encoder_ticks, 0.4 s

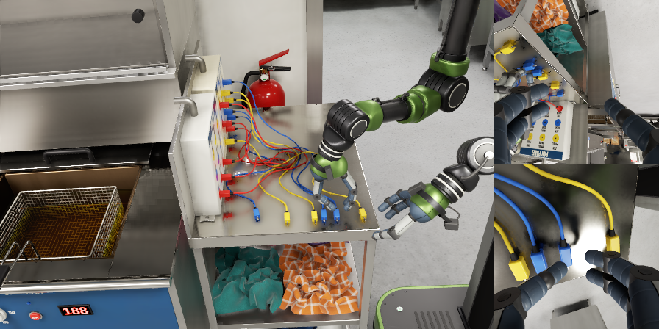R joints -35 0 104 -10 -79 -138, 411 34 42, -22 17 -96, -97 4 23, 19, tips 0 -19 145, 12 18 147, -12 17 147. L joints -9 -47 141 -39 -50 -76, 343 206 140, 62 -29 -73, 42 91 0, 60, tips 0 39 145, 12 -38 147, -12 -38 147. Torso joints 757. Base. Camera 557 952 878, 7 -80 -60, -100 -2 -9
1648,2053,3230,1929,1153,474,19,0,-19,145,12,18,147,-12,17,147,1940,1511,3654,1607,1475,1187,60,0,39,145,12,-38,147,-12,-38,147,757,0,0,2048

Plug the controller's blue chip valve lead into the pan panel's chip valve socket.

1648,2043,3268,1859,1224,471,19,0,-19,146,12,18,147,-12,18,147,1940,1511,3654,1606,1475,1188,60,0,40,146,12,-38,147,-12,-39,147,757,0,0,2048
